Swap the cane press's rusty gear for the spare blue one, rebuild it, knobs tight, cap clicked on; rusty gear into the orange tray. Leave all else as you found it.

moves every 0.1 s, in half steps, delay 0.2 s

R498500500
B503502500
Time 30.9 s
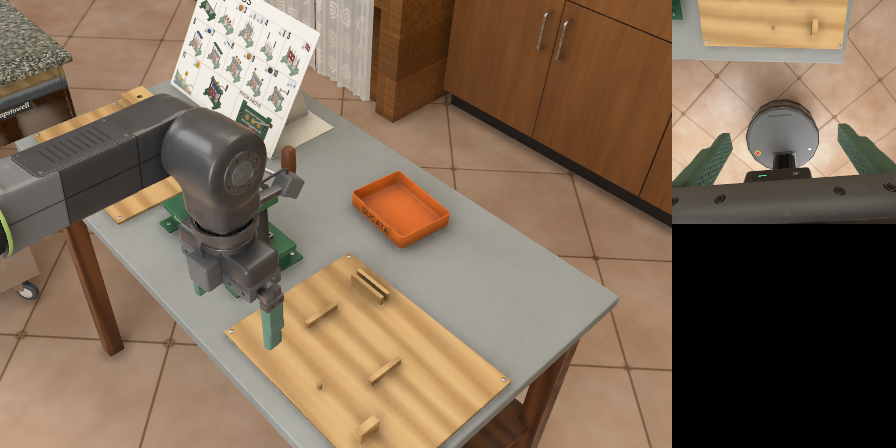C543 R469664385500600500574500433110e398584329

B511506500
B522511500
R501500504 B533516501
B542521501
B549524501
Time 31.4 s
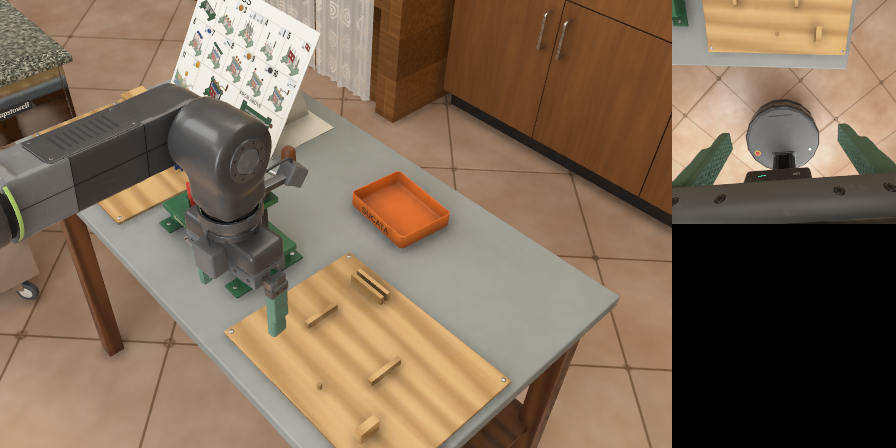C543 R470664392500600500574500433110e400584334

B553526500
B555528500
B556528501
B554527501
B549525501
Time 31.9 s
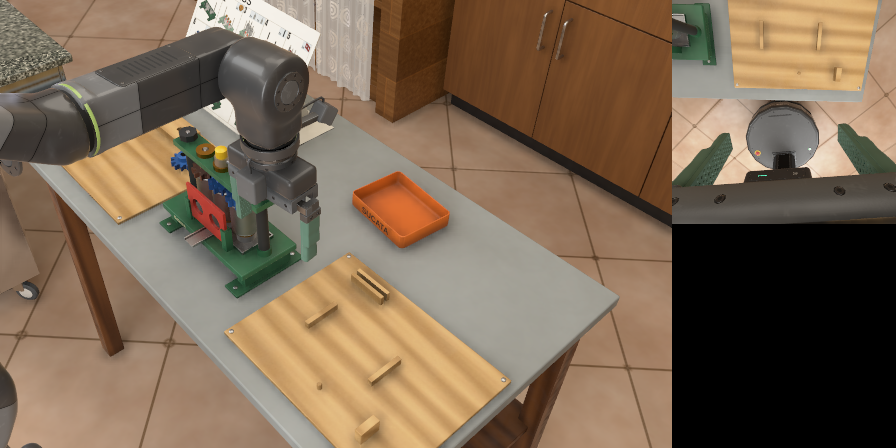C543 R480664427500600500574500433110e410584370

B543522501
R497498495 B535518500
B526513500
B515507500
hold
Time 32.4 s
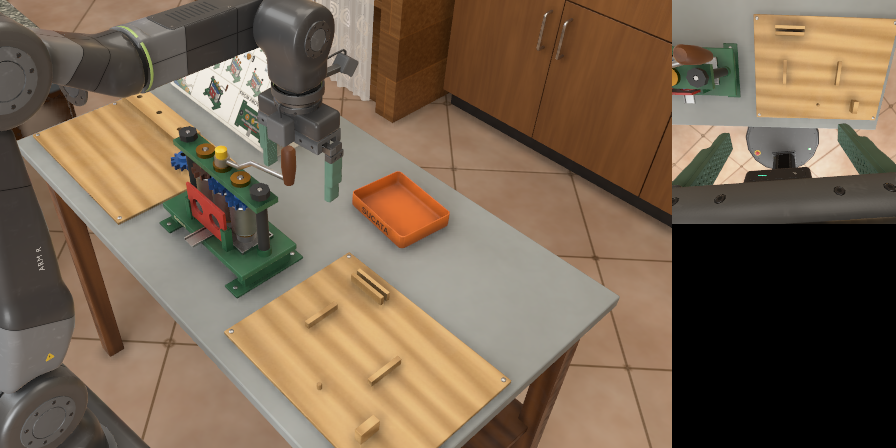C543 R486664450500600500574500433110e415584391

hold
hold
hold
hold
hold
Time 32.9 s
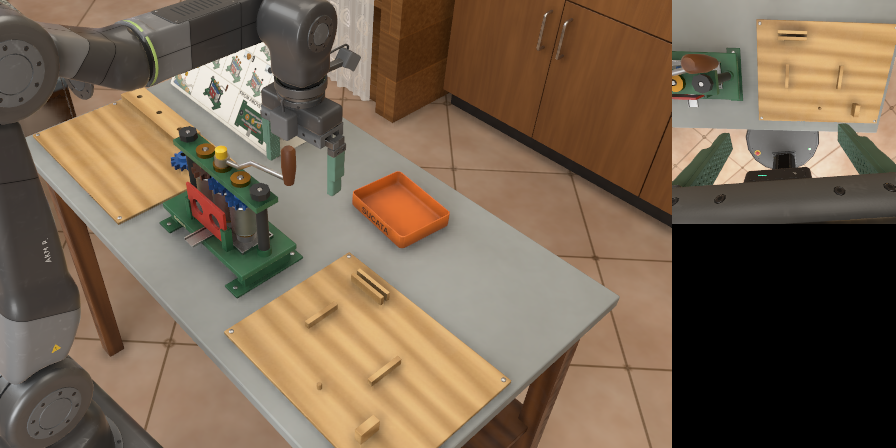C543 R486664452500600500574500433110e416584395

hold
R487502514500504500500
R474508534500512500500
R457514557500534500500
R444520575500558500500
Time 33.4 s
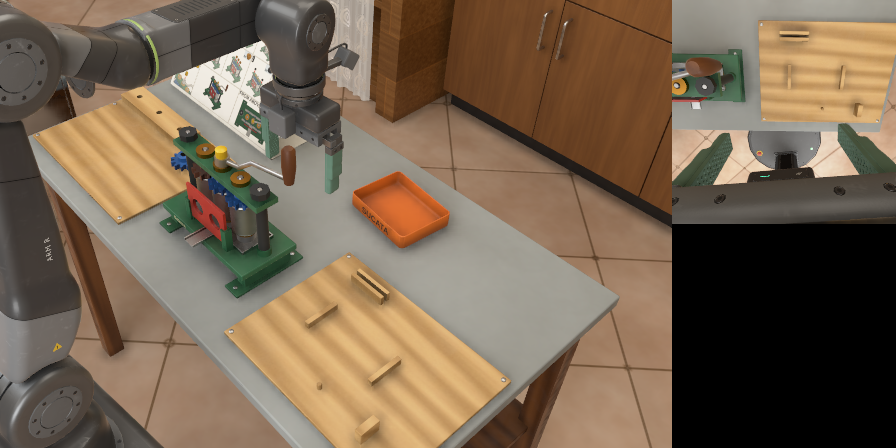C543 R485665455500600500573500431110e416584396

R435524588500570500500
R433524592502576500500
R432526594502578500500
R432528594500578500500
R432530594500580500500
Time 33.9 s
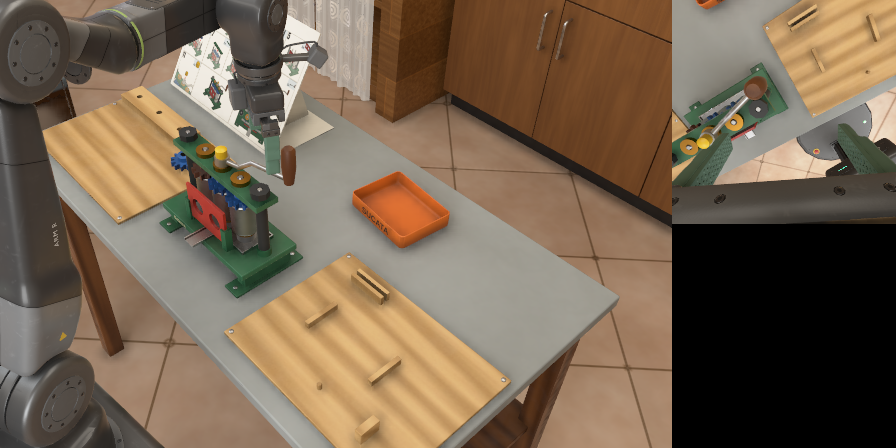C543 R468671477500600500521500402110e415586405

R433530590502578500500
R441530581502568500500
R450532566502554500500
R468528543502532500500
R484520521502512500500
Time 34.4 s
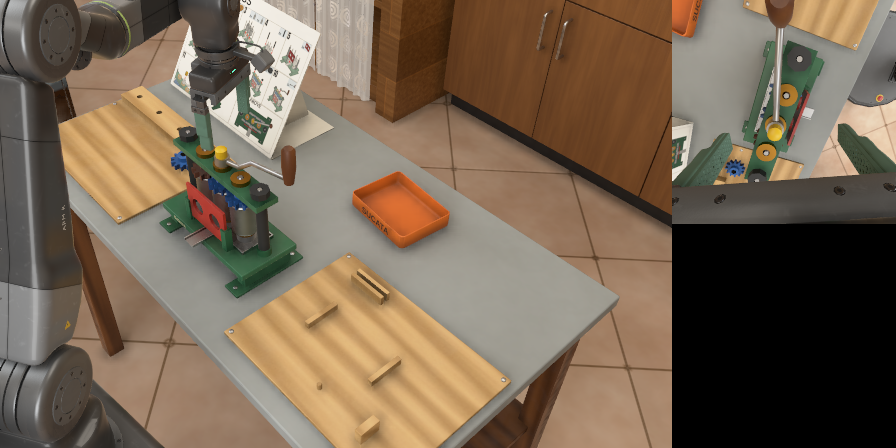C543 R451680502500600499453499412110e414591421

R493508507502504500500
hold
hold
hold
hold
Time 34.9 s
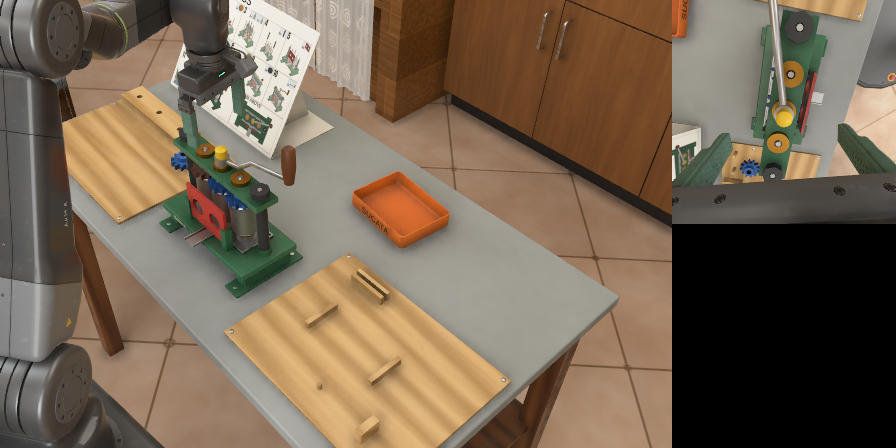C543 R447684507500600500444500417110e413594426

hold
R501498496
R501498494
hold
R499498496
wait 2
R500512498500500500460
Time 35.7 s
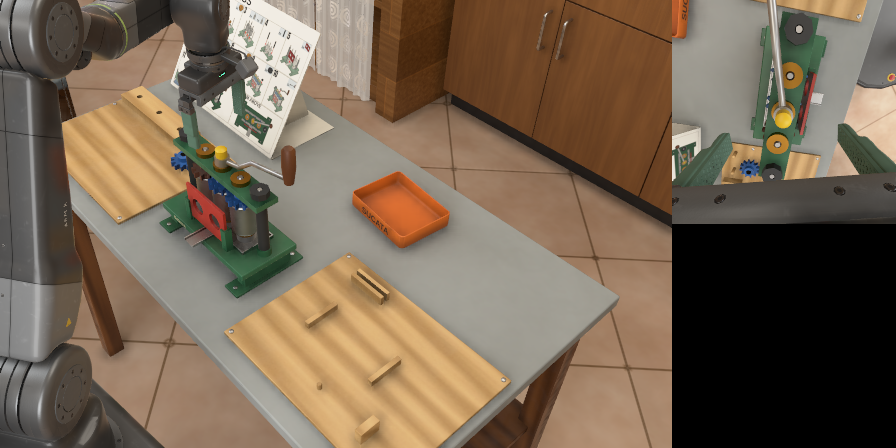C543 R447683506500600500445500417110e413593426

R501530496500500500460
R501544496500500500460
R500546498500500500460
R500538498500500500460
R500526498500500500470
R501514496
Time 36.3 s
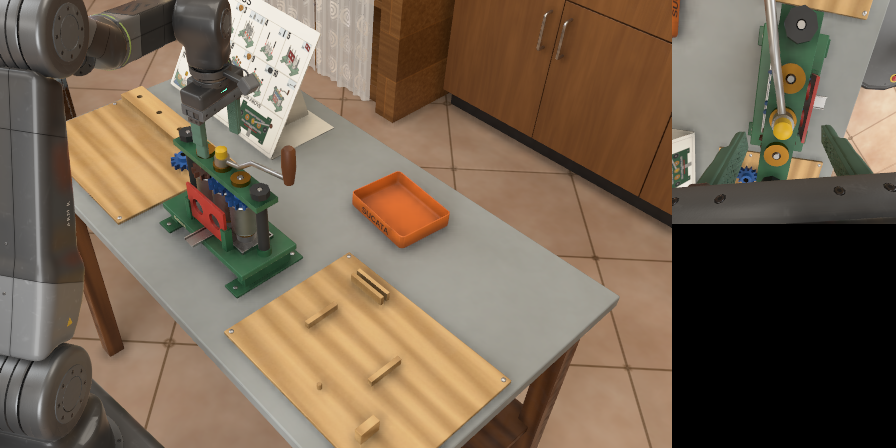C543 R447692506500600500445500417070e413595429

R499508496
hold
hold
R500498498502500500460
hold
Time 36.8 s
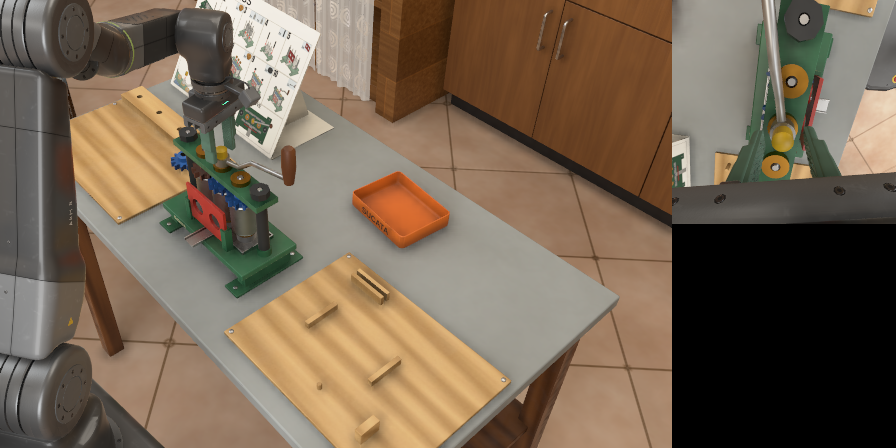C543 R447697506500600499445499417040e414596431

hold
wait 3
R500494498
R500492498
R500488498
R499490496
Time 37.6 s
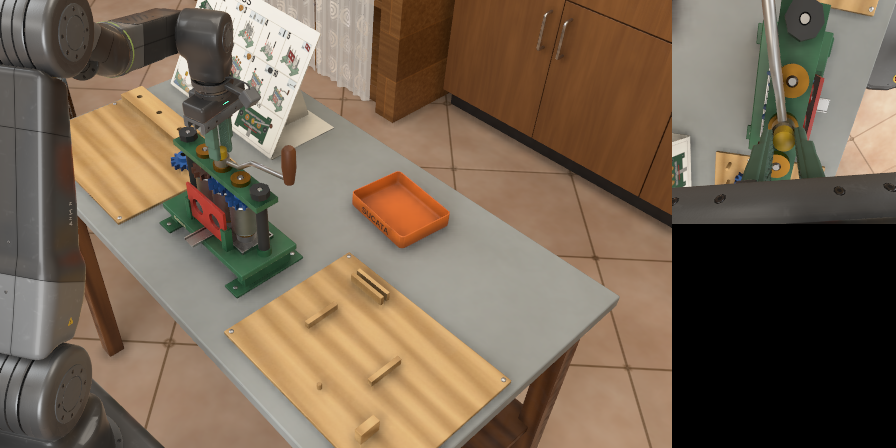C543 R447697506500600500445500417021e414596431

R500490498
R500490498
R499490496
R499488496
R499486496
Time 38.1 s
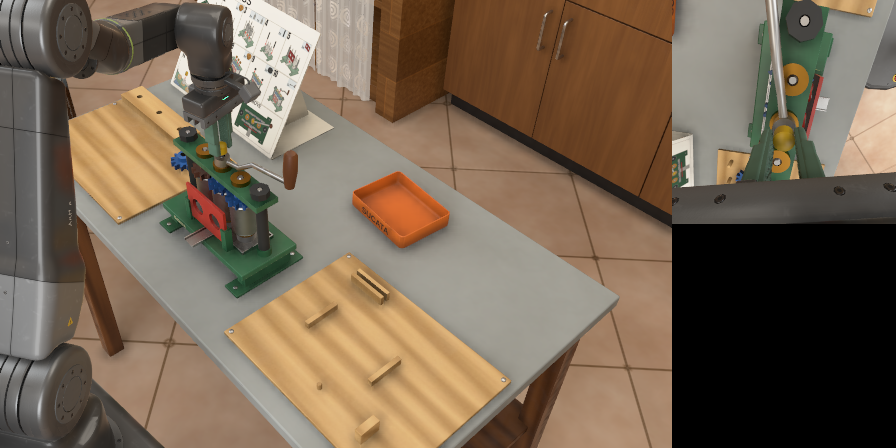C543 R447694506500600500445500417021e414595430

R500486498
R500484498
R500484498
hold
hold
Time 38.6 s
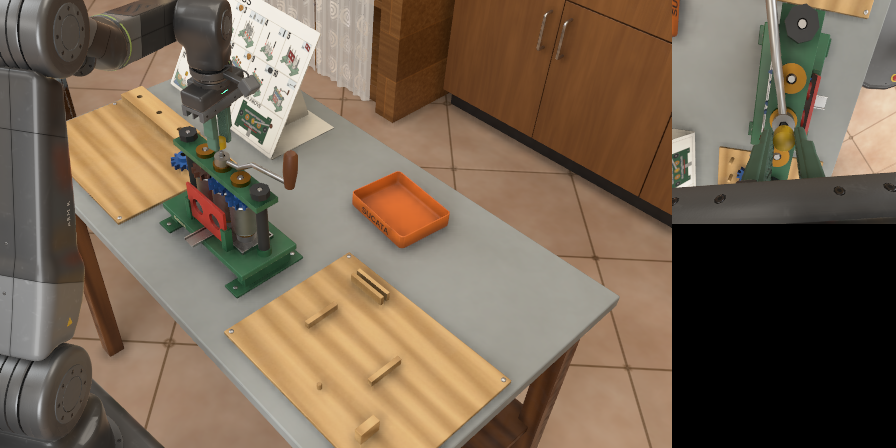C543 R447691506500600500445500417021e413595428

hold
R500504478
R500514455
R503526425
R509538404
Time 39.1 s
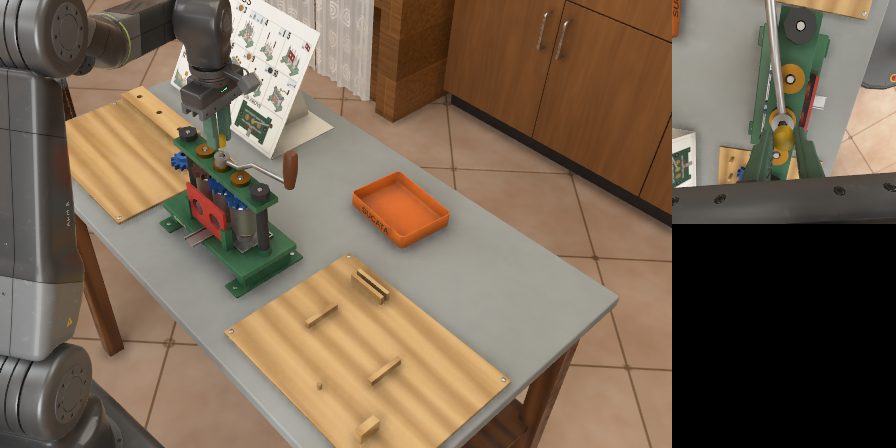C543 R447691505500600500445500417021e413594427

R517544393
R522550390
R528552391
R533554396
R540558400
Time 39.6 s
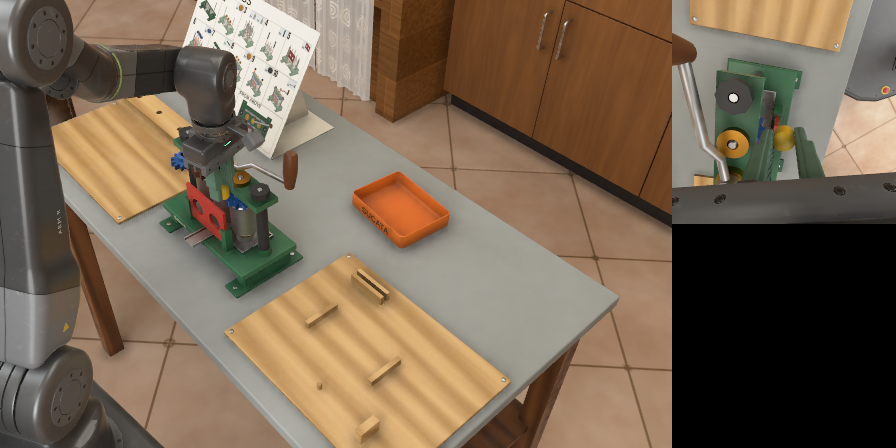C543 R452703476499600501445500417021e414588412

R544560402
R547562407
R550566414
R553574420
R554578426
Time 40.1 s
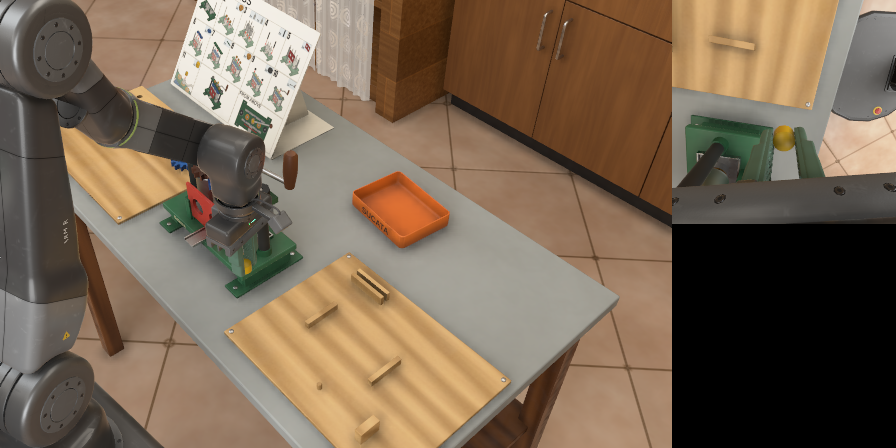C543 R462718452499600501445500417021e420588411

R547582441498500498500
R536582460
R520566479
R505544493
R500524498
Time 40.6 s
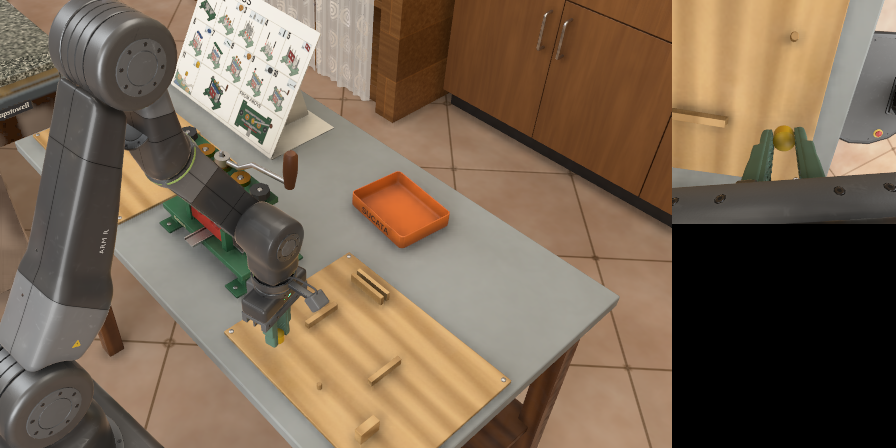C543 R476741434500600500445500417021e440598420

R498512500500500500519
R498506500
hold
hold
hold
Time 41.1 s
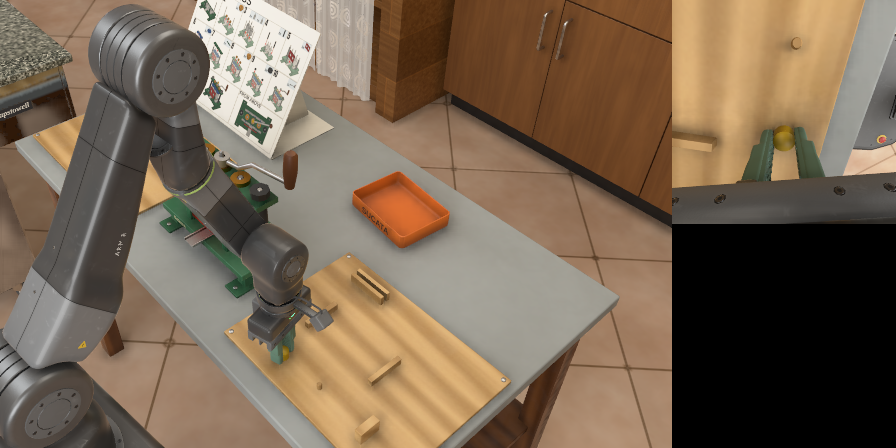C543 R476748433500600500445500417021e445602425

hold
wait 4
R498498502
hold
hold
hold
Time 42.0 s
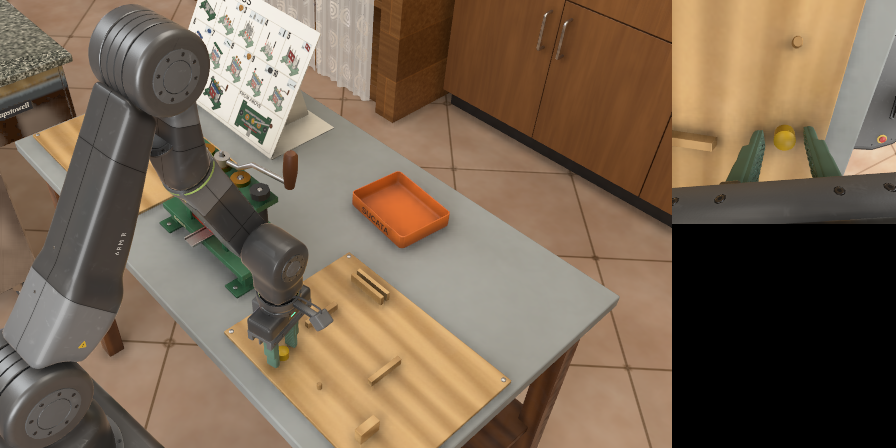C543 R476748434500600500445500417040e445602425

R498482498
R496462499
R486444510
R475434524500500500506
R462424544502500500500
R451418560502500502500
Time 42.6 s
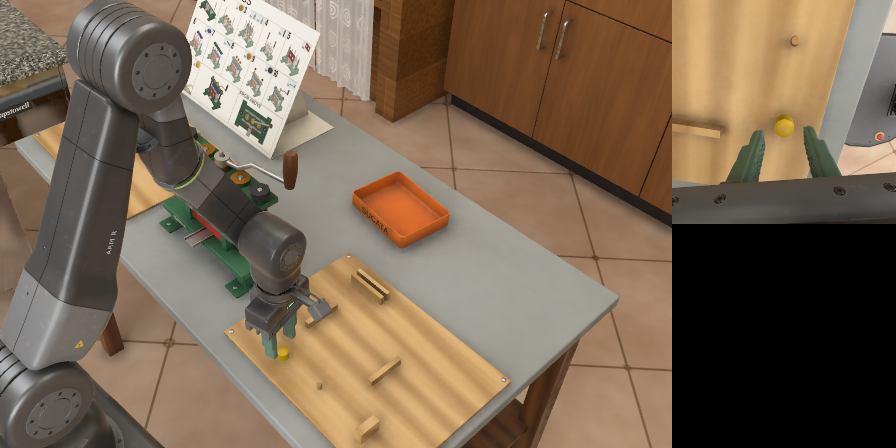C543 R475740435500600500444500417040e440597420

R449418570501500504500
R450420574
R454424577502500502500
R457426582504500503500
R460430586503500505500
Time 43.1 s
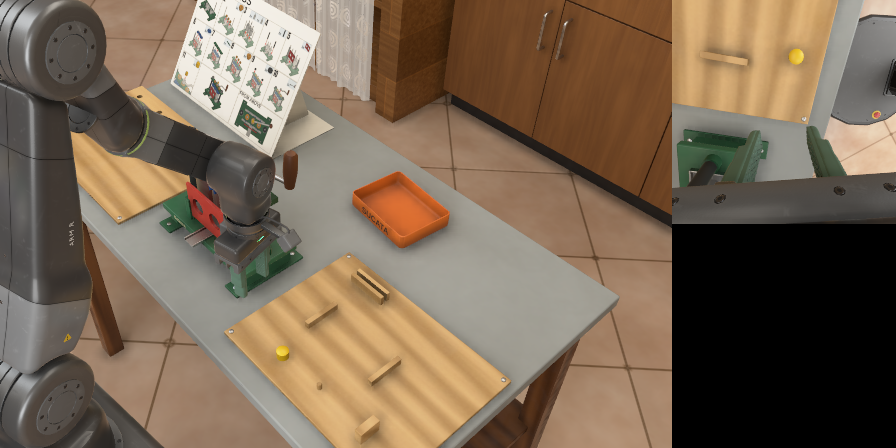C543 R463718451499600501444500417046e421588410

R462432589
R467434594502500502500
R472438597504500503500
R478446602
R482454602502500502500
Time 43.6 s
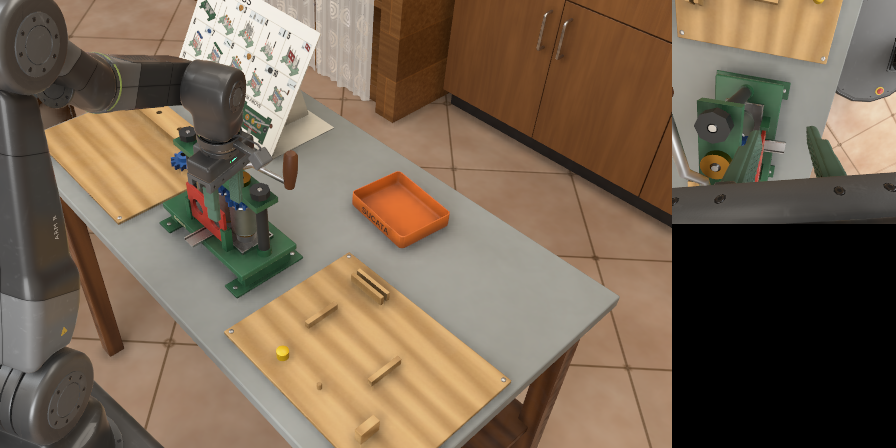C543 R452699476496600502444500417046e413587410

R487474595501500504500
R493496582
R499524553
R500544524
R501546504
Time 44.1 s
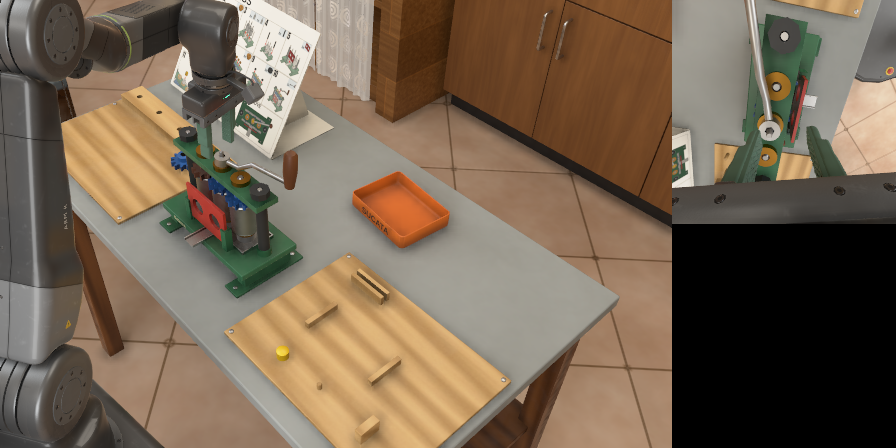C543 R447690503494600503444499417046e414593425

R500536498
R501522496
R501512496502500500460
R501506496502500500460
R500500498500500500460
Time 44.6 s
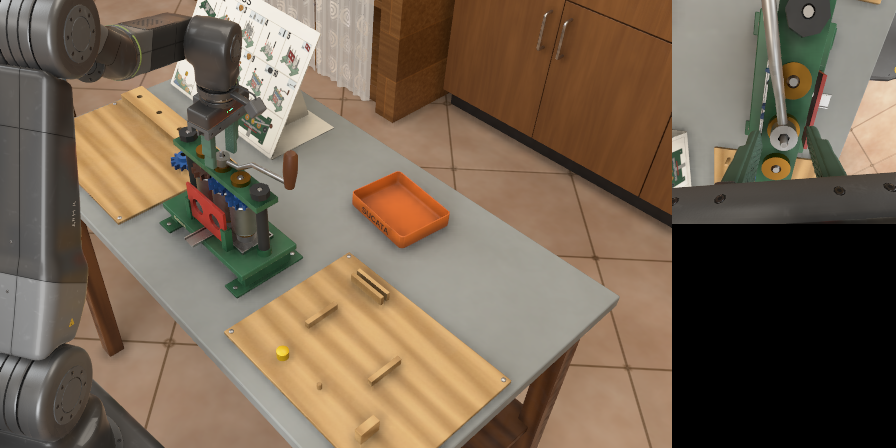C543 R447700506494600504444500417046e415596431

hold
R498498498500500500460
R499498496500500500490
R499498496500500500490
R500498498500500500490
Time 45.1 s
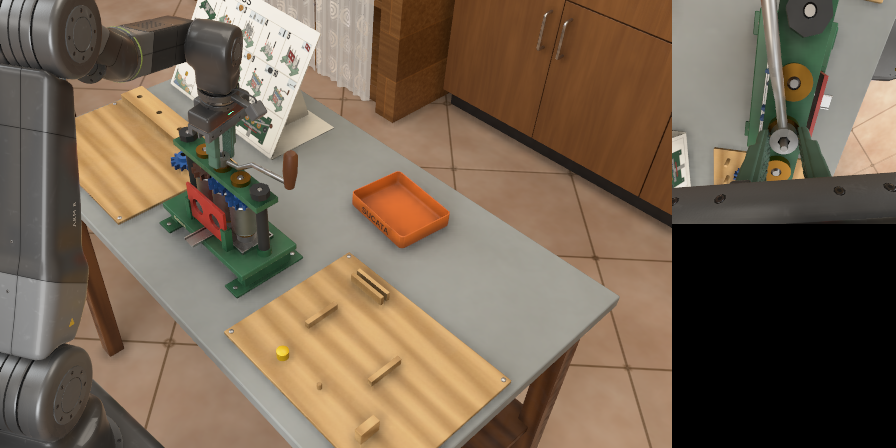C543 R447701506494600504444500417028e415597431

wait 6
R501498496
hold
hold
R499496496497500493500
R499492496492500486500
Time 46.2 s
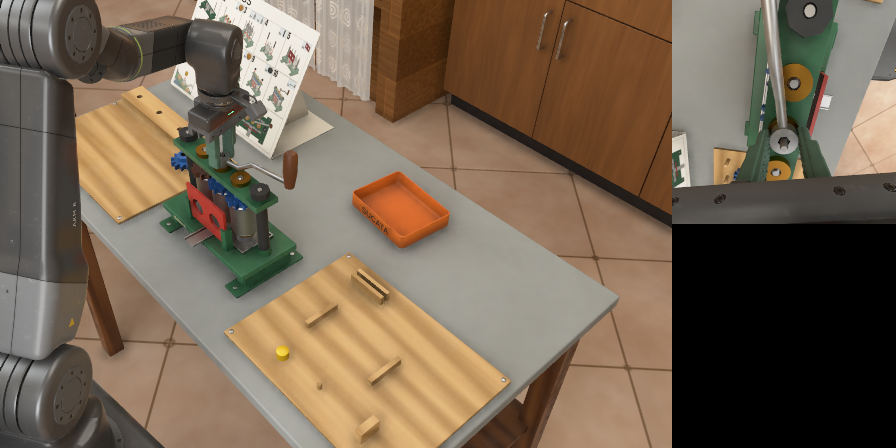C543 R447701506494600504445499417028e416597431

R499478496494500489500
R498466498
R498458498
R499456494
R504464476
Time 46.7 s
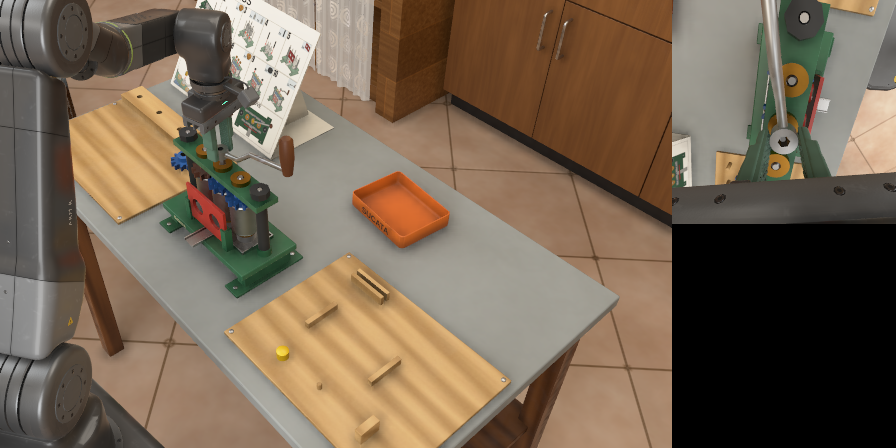C543 R447696506500600500444500417028e413596430

R508480453
R516498422500504500500
R522516400500508500500
R530530392498508500500
R534536392498508500500
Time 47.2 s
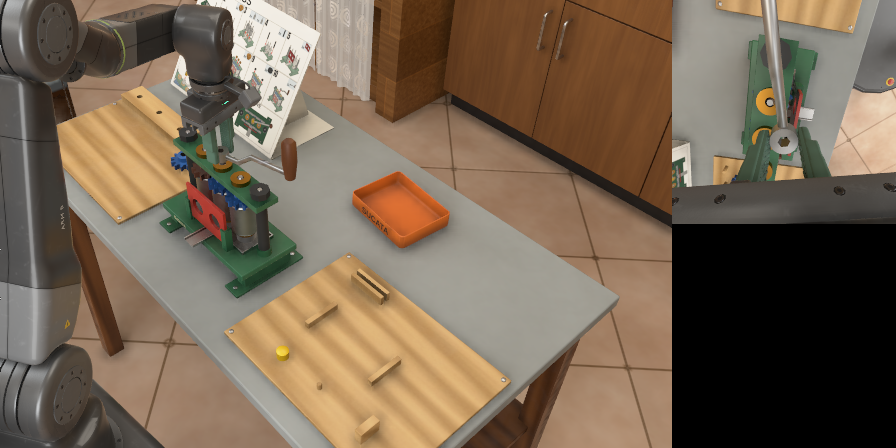C543 R450691493500600500443500418028e413591421

R538540393500510500500
R541542396500510500500
R545544398498510498500
R546546401498510498500
R550548405498510500500
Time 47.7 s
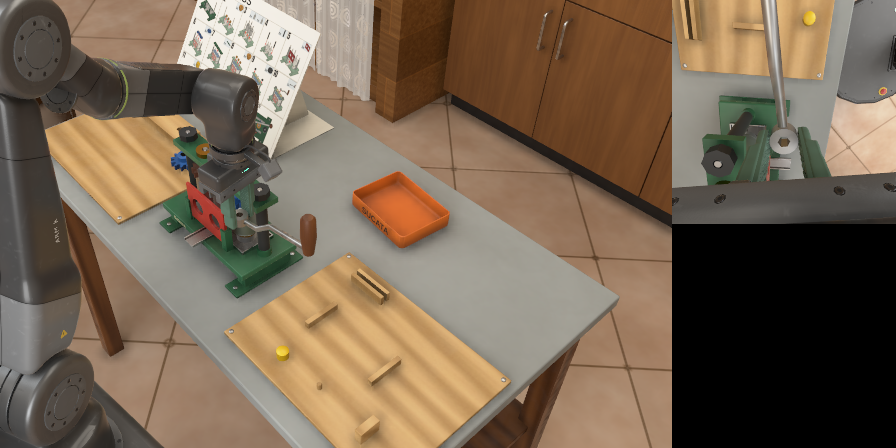C543 R460702464499600501436500424028e415587407

R552548406498510500500
R555550408498508498500
R559552411498508498500
R562554416498510498500
R564554418498510498500
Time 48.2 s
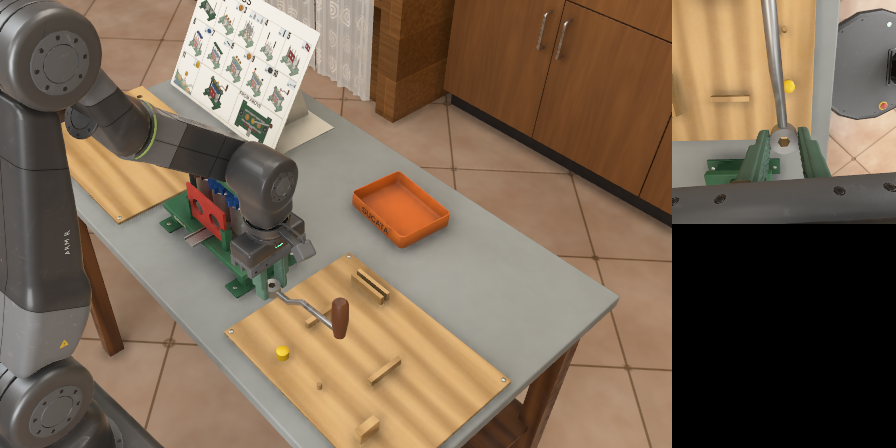C543 R475716438500600500429500429028e423587405

R560552427498508500500
R551548440500506500500
R535536462
R522524482498500498500
R509510494
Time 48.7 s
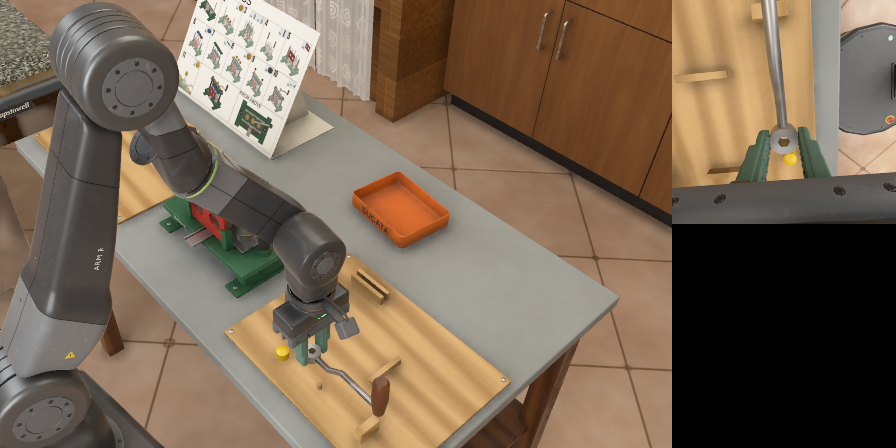C543 R490731419499600501424500435028e441593406

hold
R498498500
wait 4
R498500502
hold
hold
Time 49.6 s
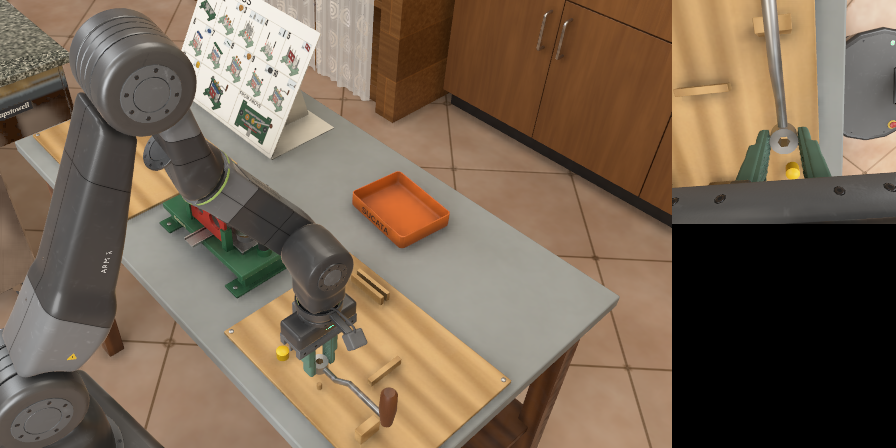C543 R492733417500600500424500435028e446595407

hold
R498520500
R498542500
R498548500
R498544500
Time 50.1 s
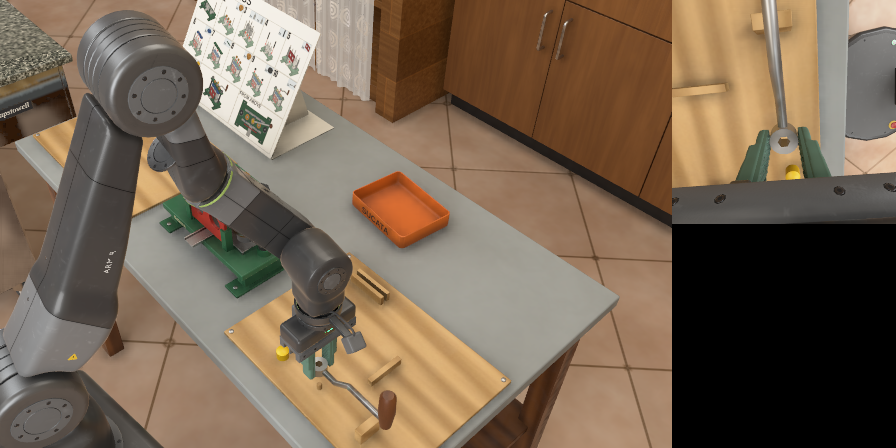C543 R492738418500600500424500435028e449598409

R498534500
R498522500
R498514498
R498510498
R498504500
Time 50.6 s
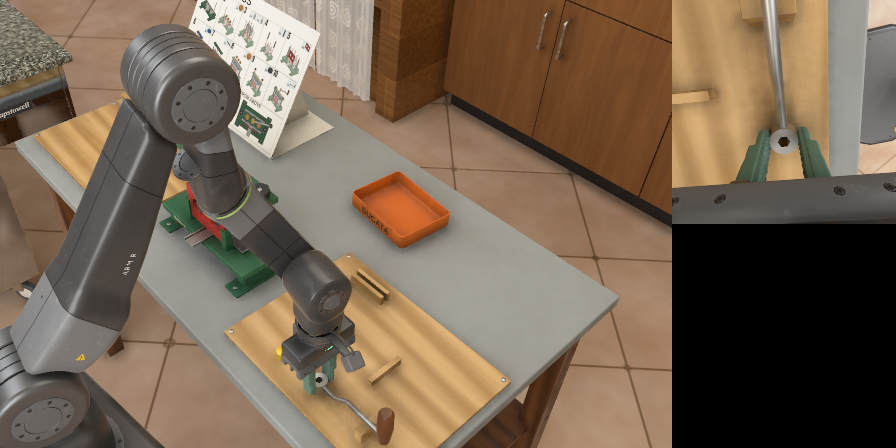C543 R492747418500600500424500435028e455603413

R498500500
hold
hold
R498500500500500500518
hold
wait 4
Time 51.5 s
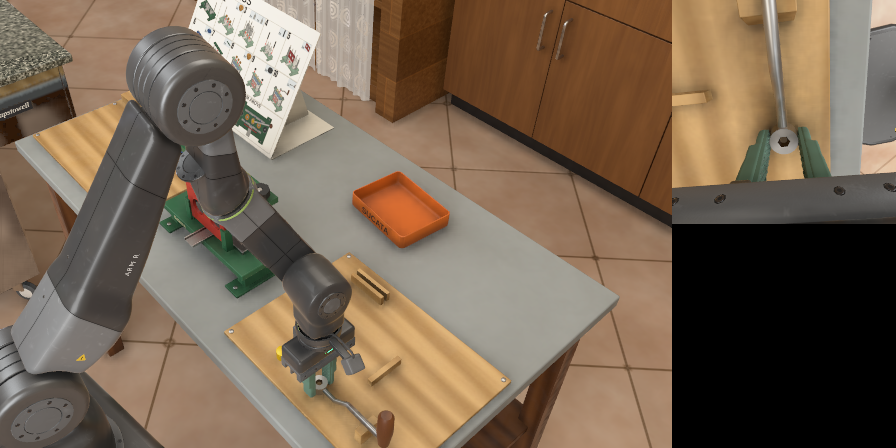C543 R492748418500600500424500435031e457604414

R498490498
R498472498
R495454507500504500500
R490438523500508500500
R482426545500516500504
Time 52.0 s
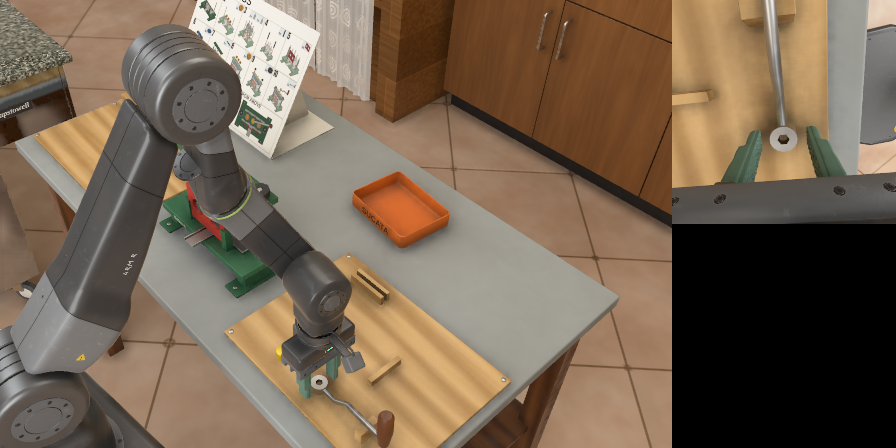C543 R492744418500600500424500435046e452600412

R474422566500528500500
R469422580500534500500
R467426583500538500500
R466428587502538500500
R464432589502538500500
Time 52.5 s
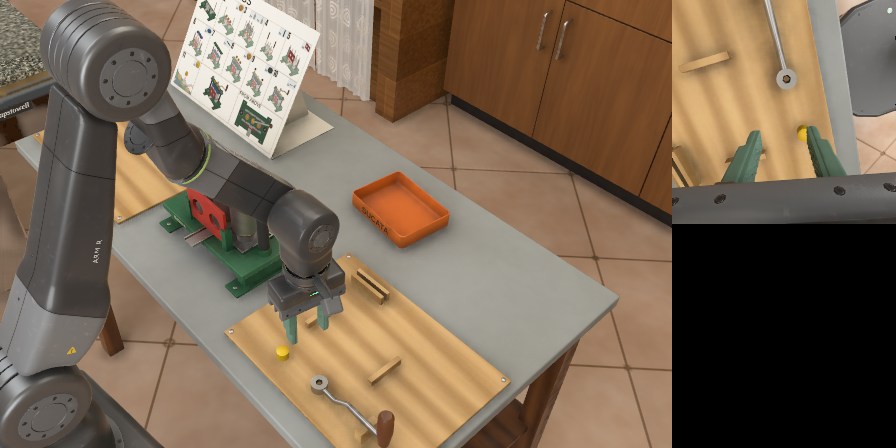C543 R486724434500600499411500455050e433591409

R463436591500538500500
R463438593500538500500
R463440593502538500500
R463444595502538500500
R463452595500536500500
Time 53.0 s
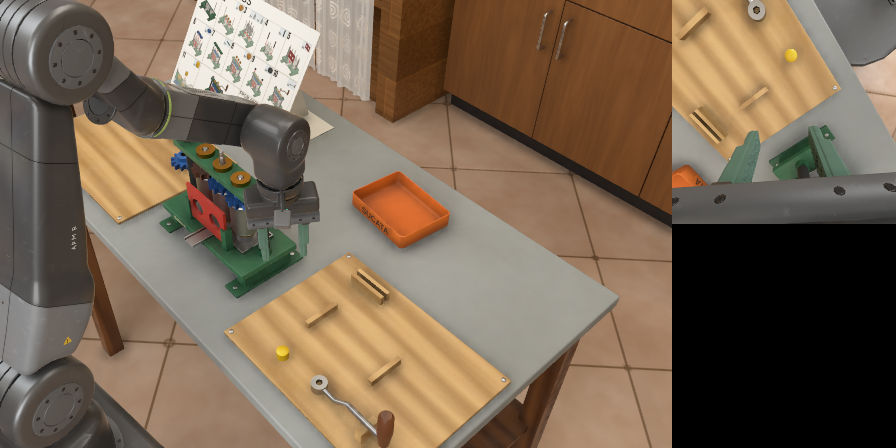C543 R476705460500600499401500490050e422589411

R465462591500530500500
R470482574502522500500
R481506547502512500500
R492524523
R497532508
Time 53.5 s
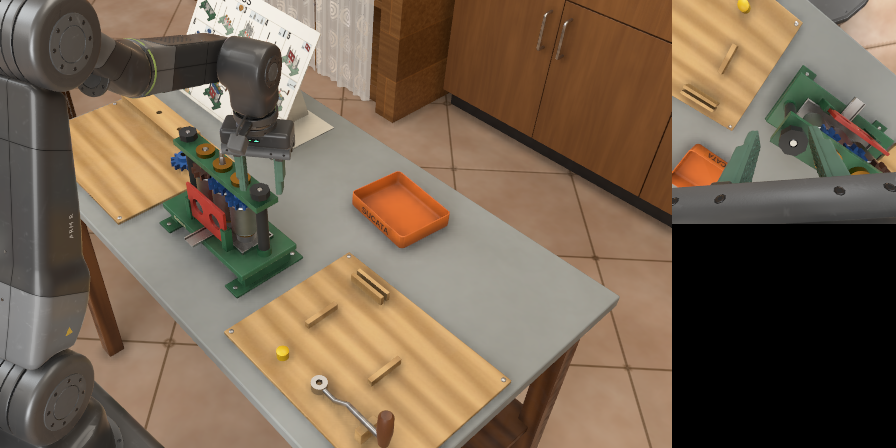C543 R466696483501600500402501518050e420591419

R498528498
R500518498
R501508496500500500460
R499502496500500500460
R498498498500500500460
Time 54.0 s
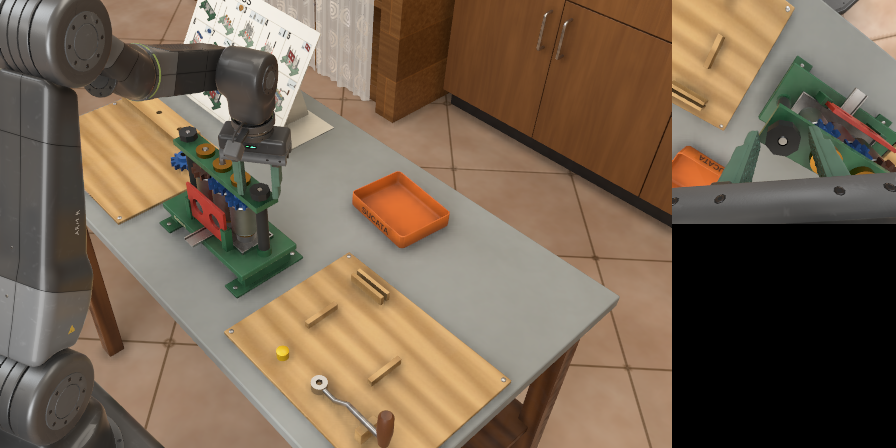C543 R466703485500600500402500518050e421593422

hold
R498498500502500500465
hold
hold
hold
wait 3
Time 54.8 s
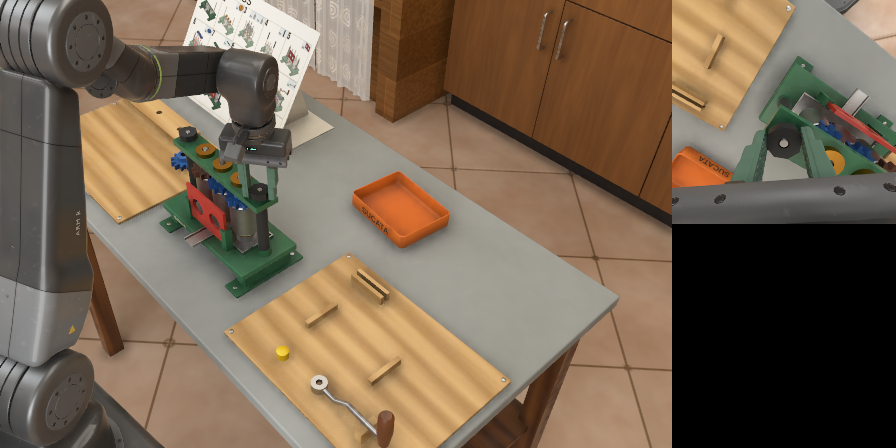C543 R466703485501600500402501518034e421593422

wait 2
R498498500500452500500
R498498500500402500500
R498498500500384500500
R498498500500382500500
R498498500500382500500
R498498500500382500500
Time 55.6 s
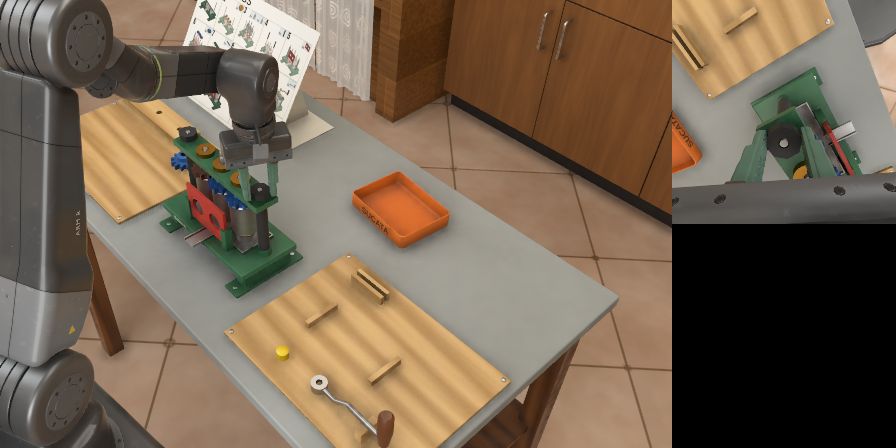C543 R466703485500600500408500461034e421593422

R498498500500382500500
R498498500500382500500
R498498500500382500500
R498498500500382500500
R498498500500382500500
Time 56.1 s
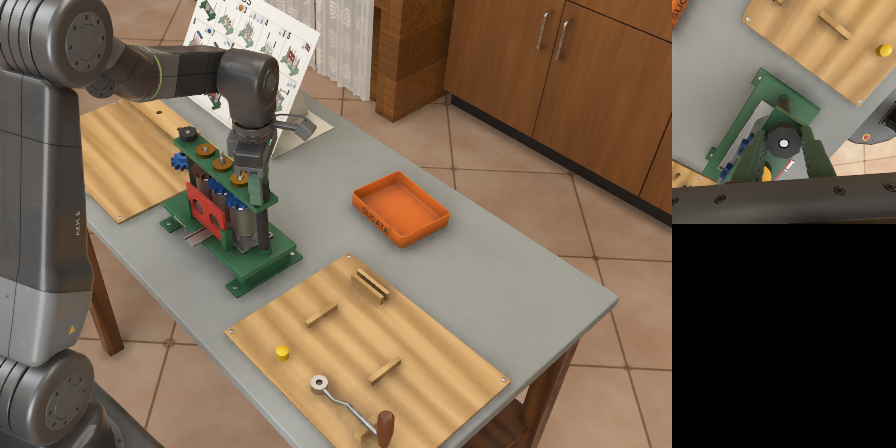C543 R466703485500600500495500400034e421593422

R498498500500382500500
R498498500500382500500
R498498500500382500500
R498498500500380500500
R498498500500380500500
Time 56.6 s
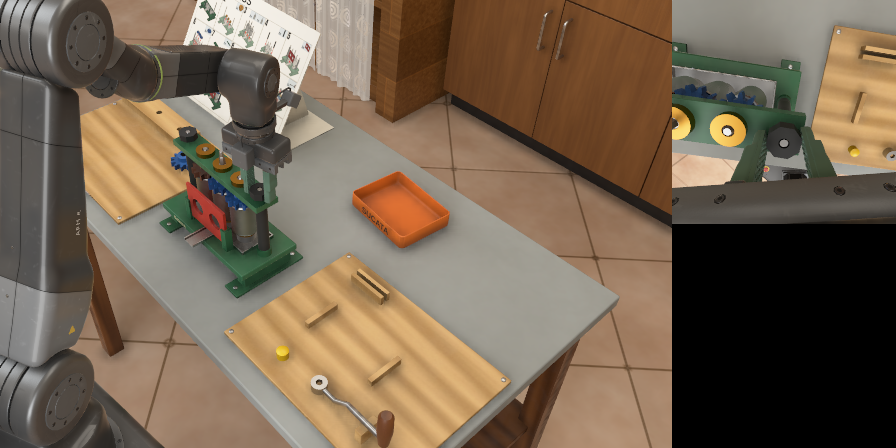C543 R466703485500600500593500462034e421593422

R498498500500382500500
R498498500500382500500
R498498500500382500500
R498498500500382500500
R498498500500382500500
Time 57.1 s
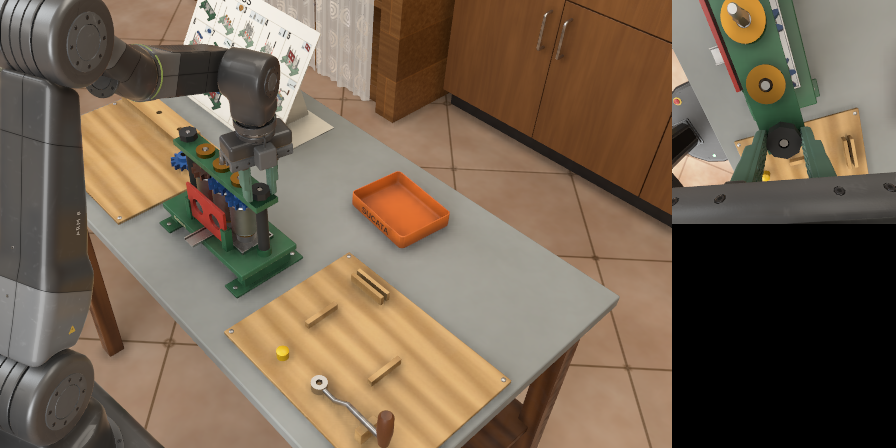C543 R466703485500600500574501567034e421593423

R498498500500382500500
R498498500502382500500
R498498500502382500500
R498498500500382500500
R498498500500390500510
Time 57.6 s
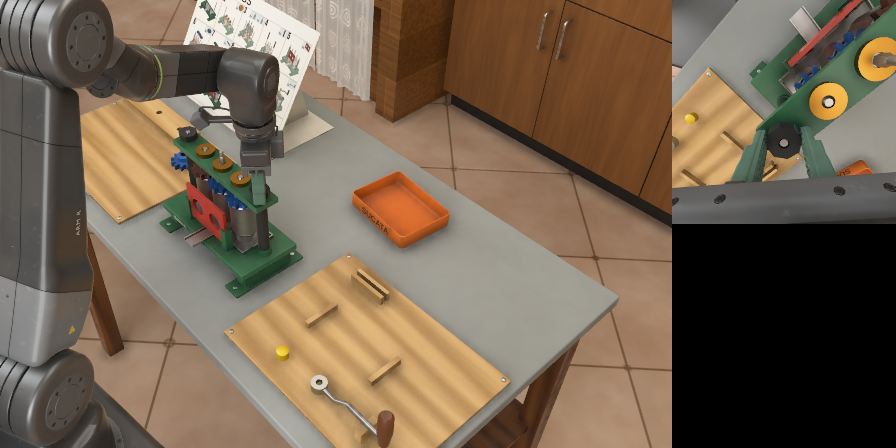C543 R466703485500600500482500598034e421593423

R498498500500432500500
hold
R498498500500496500500
R500498498500508500500
R501500496500550500500
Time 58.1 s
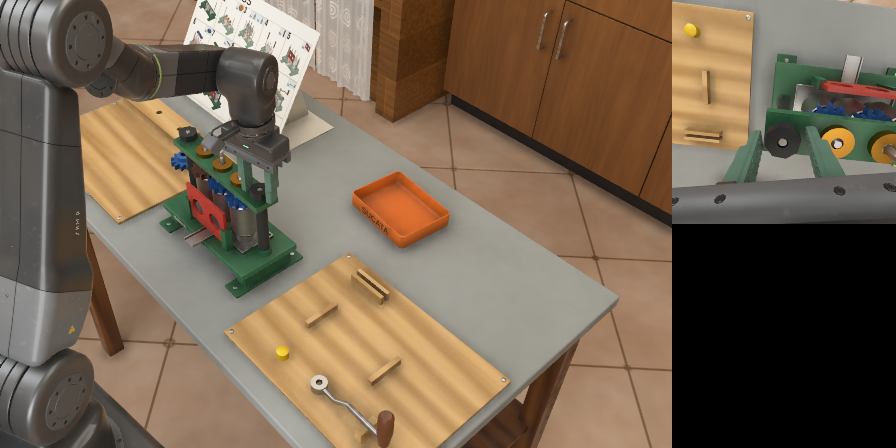C543 R466703485500600500420501560044e421593423

R499500496502594500500
R498498498502614500500
R498498498500616500500
R500498498500616500500
R500498498500616500500
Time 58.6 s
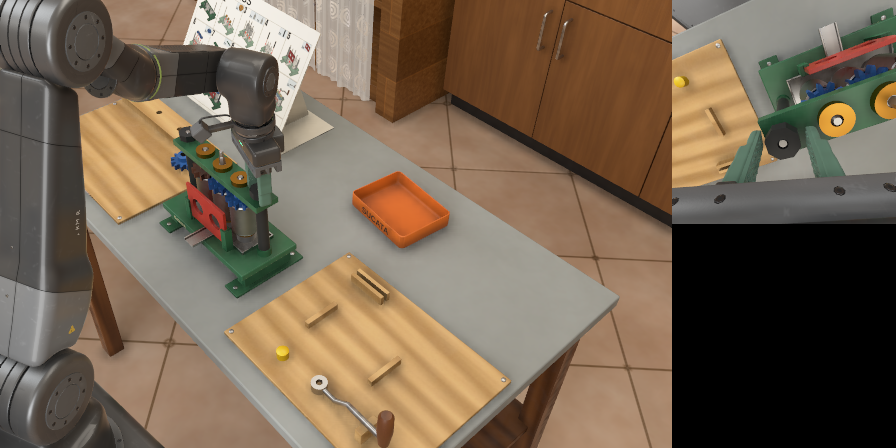C543 R466703485500600500467500595044e421593422

R498498498500618500500
R498500498500618500500
R498498498500616500500
R500498498500616500500
R500498498500616500500
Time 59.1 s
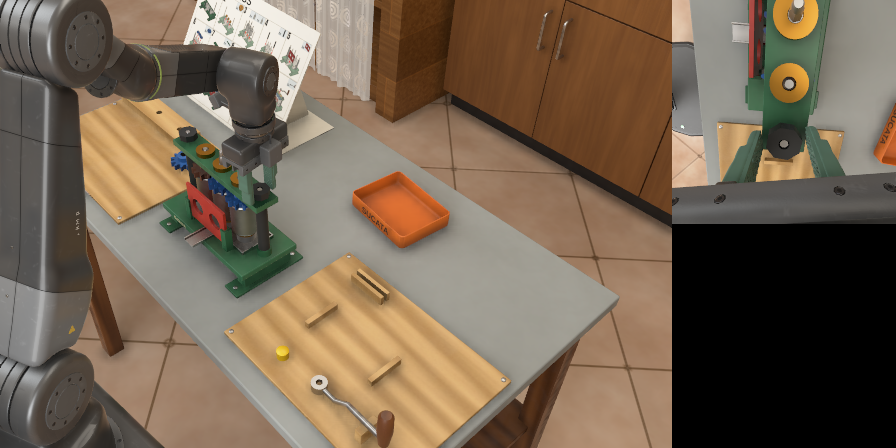C543 R466703485500600500578500562044e421593422

R498500498500616500500
R498500498500618500500
R498498498500618500500
R500498498500616500500
R500498498500616500500
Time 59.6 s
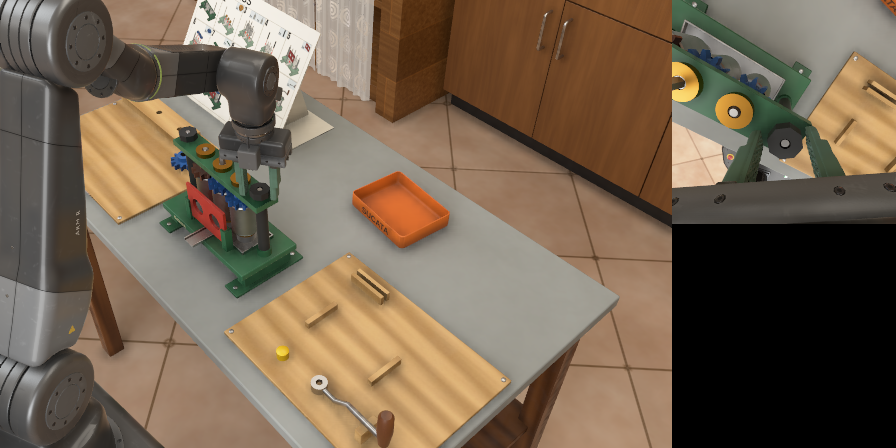C543 R466703485500600500594500467044e421593423

R500498498500616500500
R498498498500616500500
R498500498500618500500
R498500498500618498500
R498498498500616498500
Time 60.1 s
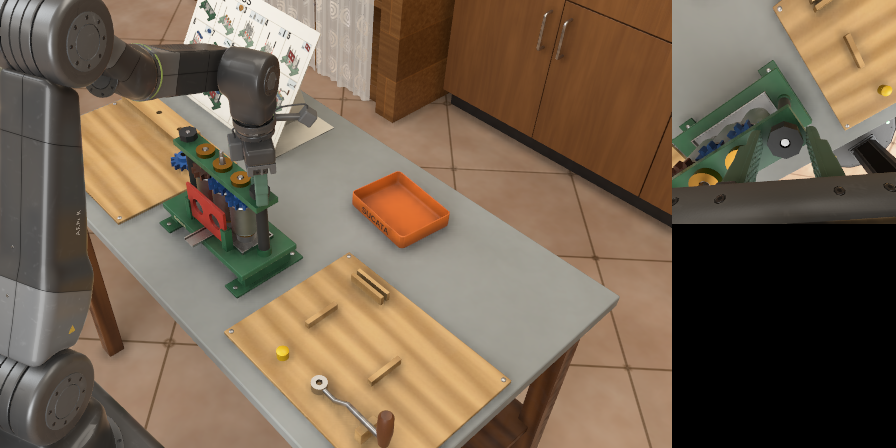C543 R466703485500600500511500401044e421593423

R498498498502608500460
R500498498502566500460
R500498498500522500460
R500498498500504500465
hold
